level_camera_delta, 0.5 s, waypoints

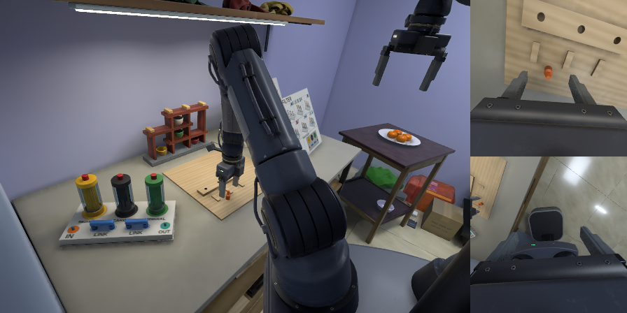R 444 117 642, 0 100 0, 99 0 -12, 110. L 23 547 703, 0 100 0, 56 0 83, 73. Base. Camera 603, 4 50 86, 100 -8 0

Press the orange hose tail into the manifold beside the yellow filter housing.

R500500500 L500514499501500499461 B500500500
